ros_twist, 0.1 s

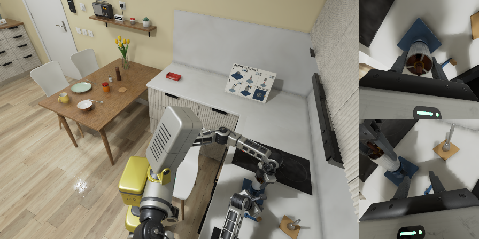R 544 40 128, 66 35 -66, 47 -88 0, 50. L 581 170 128, 0 0 -100, 23 -97 0, 58. Base. Camera 143 -414 1058, -6 74 -68, 99 13 6

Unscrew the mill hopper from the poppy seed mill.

right_twist: {linear: {x: 0.000, y: 0.000, z: 0.000}, angular: {x: 0.00, y: 0.00, z: 0.00}}
right_gripper: {position: 0.050}
left_twist: {linear: {x: -0.001, y: -0.002, z: 0.004}, angular: {x: 0.00, y: 0.00, z: 2.07}}
left_gripper: {position: 0.047}
cmd_vel: {linear: {x: 0.000, y: 0.000}, angular: {z: 0.00}}
